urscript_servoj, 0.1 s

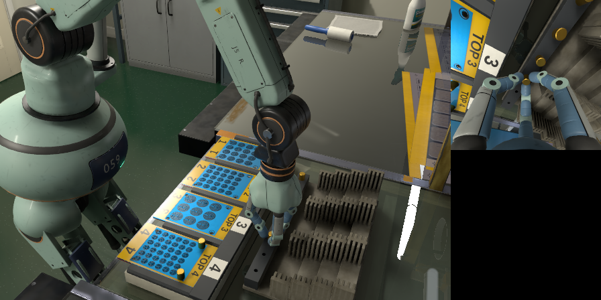R joints 10 41 101 3 31 -9, 486 -92 827, 0 0 -100, 100 -6 0, 11, tips 0 -13 147, 13 8 147, -11 7 148. Torso joints 284. Base. Camera 613 -677 1428, -29 77 -57, 93 36 1
servoj([0.1782, 0.7106, 1.7543, 0.0465, 0.5482, -0.1583])
rq_move(235)
set_thumb([0.000, -0.013, 0.147])
set_index([0.013, 0.008, 0.147])
set_middle([-0.011, 0.007, 0.148])
set_torso([0.284])
set_base([0.000, 0.000, 0.0000])

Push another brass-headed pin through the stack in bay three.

servoj([0.1782, 0.7014, 1.7572, 0.0460, 0.5543, -0.1576])
rq_move(255)
set_thumb([0.000, -0.009, 0.144])
set_index([0.004, 0.002, 0.143])
set_middle([-0.004, 0.002, 0.143])
